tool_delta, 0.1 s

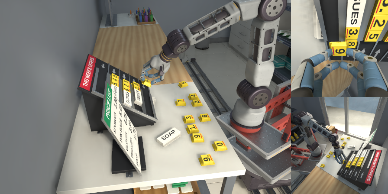R -8 508 949, -52 80 29, -85 -52 -9, 31, tips 18 -24 146, 18 23 146, -18 7 141, -18 -8 142. Base. Camera 629, -2 55 84, 100 4 0

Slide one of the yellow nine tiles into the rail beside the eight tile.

R471527528494500503485t500512496i500483494m500500500r500500500 B500500500
